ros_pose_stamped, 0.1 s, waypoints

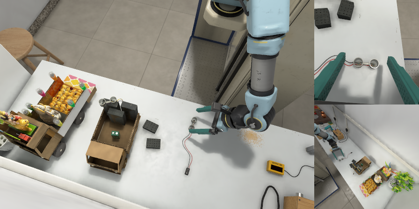R 654 -127 65, -4 -63 -78, -100 7 0, 80. Camera 965 -192 816, -40 -12 -91, -30 95 1
pose: {position: {x: 0.6540, y: -0.1273, z: 0.0648}, orientation: {x: 0.643, y: -0.689, z: 0.227, w: 0.244}}
gripper: {position: 0.0799}

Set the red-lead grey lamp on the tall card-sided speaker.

pose: {position: {x: 0.6525, y: -0.1302, z: 0.0231}, orientation: {x: 0.645, y: -0.688, z: 0.226, w: 0.242}}
